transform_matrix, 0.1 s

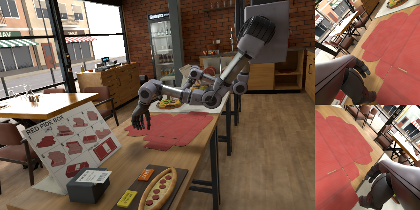R 461 -316 895, -17 -7 -98, 98 8 -17, 45, tips 15 17 124, 23 77 125, 5 77 126, -13 77 122, -34 78 109. L 603 195 895, -11 14 -98, -81 57 17, 45, tips 15 -17 124, 23 -77 125, 5 -77 126, -13 -77 122, -34 -78 109. Base. Camera 145 1269 1339, 32 -91 -27, -95 -30 -11
right matrix: -0.088 0.982 -0.167 0.461 0.995 0.078 -0.068 -0.316 -0.054 -0.172 -0.984 0.895; gripper: 0.045; thumb: 0.015 0.017 0.124; index: 0.023 0.077 0.125; middle: 0.005 0.077 0.126; ring: -0.013 0.077 0.122; little: -0.034 0.078 0.109
left matrix: -0.582 -0.806 -0.105 0.603 -0.811 0.567 0.142 0.195 -0.055 0.168 -0.984 0.895; gripper: 0.045; thumb: 0.015 -0.017 0.124; index: 0.023 -0.077 0.125; middle: 0.005 -0.077 0.126; ring: -0.013 -0.077 0.122; little: -0.034 -0.078 0.109
base: 0.000 0.000 0.000

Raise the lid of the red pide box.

right matrix: -0.088 0.982 -0.167 0.461 0.995 0.078 -0.068 -0.316 -0.054 -0.172 -0.984 0.874; ring: -0.014 0.077 0.122; little: -0.035 0.077 0.109
left matrix: -0.582 -0.806 -0.105 0.603 -0.811 0.567 0.142 0.195 -0.055 0.168 -0.984 0.874; thumb: 0.015 -0.016 0.124; ring: -0.014 -0.077 0.122; little: -0.035 -0.077 0.109
